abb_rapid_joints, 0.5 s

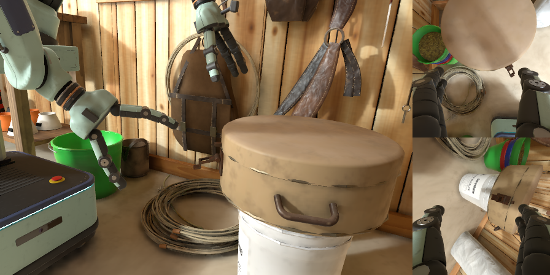R joints -5 72 6 116 9 -54 -27, 613 60 475, 61 46 -64, 44 48 76, 152, tips 0 -92 177, 15 90 178, -15 90 178. L joints -8 40 -17 101 -38 20 110, 709 295 654, 40 6 -92, 5 -100 -4, 152, tips 0 92 177, 15 -91 178, -15 -91 178. Torso joints 270. Camera 1013 -420 693, -43 86 -28, 89 46 4
T_ROB_R: MoveAbsJ [-5.1,71.6,5.7,115.5,9.3,-54.3,-26.6], vmax, fine, tool0;
T_ROB_R: g_MoveTo 152.3;
T_ROB_R: Set_thumb [0.0,-91.8,176.7];
T_ROB_R: Set_index [15.2,90.3,178.2];
T_ROB_R: Set_middle [-15.2,90.3,178.2];
T_ROB_L: MoveAbsJ [-8.0,39.6,-17.1,100.9,-38.2,20.4,109.6], vmax, fine, tool0;
T_ROB_L: g_MoveTo 152.3;
T_ROB_L: Set_thumb [0.0,92.0,176.6];
T_ROB_L: Set_index [15.2,-90.6,178.0];
T_ROB_L: Set_middle [-15.2,-90.6,178.0];
Set_torso [270.0];

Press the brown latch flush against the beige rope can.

T_ROB_R: MoveAbsJ [-2.1,89.0,8.5,108.7,15.6,-82.2,-11.5], vmax, fine, tool0;
T_ROB_R: Set_thumb [0.0,-91.7,176.7];
T_ROB_R: Set_index [15.2,90.1,178.2];
T_ROB_R: Set_middle [-15.2,90.1,178.2];
T_ROB_L: MoveAbsJ [-13.2,46.7,-22.9,96.8,-39.5,11.2,120.8], vmax, fine, tool0;
Set_torso [269.1];
